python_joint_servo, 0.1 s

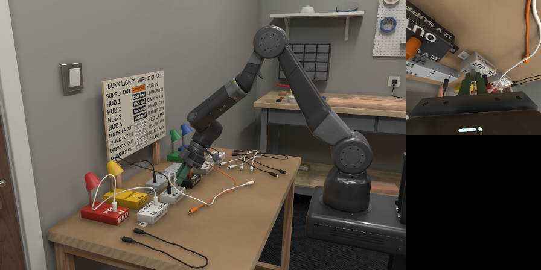R joints -6 45 85 49 32 -82, 629 106 59, 38 45 -81, -76 65 0, 12. Torso joints 426. Base. Camera 81 1183 567, 37 -89 -27, -92 -38 -1
arm.servo_j([-0.102, 0.781, 1.482, 0.854, 0.566, -1.434])
arm.gripper.move(0.012)
torso.move(0.426)
base.move(0.000, 0.000, 0.000)

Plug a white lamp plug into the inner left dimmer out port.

arm.servo_j([-0.101, 0.798, 1.481, 0.871, 0.558, -1.454])
arm.gripper.move(0.000)
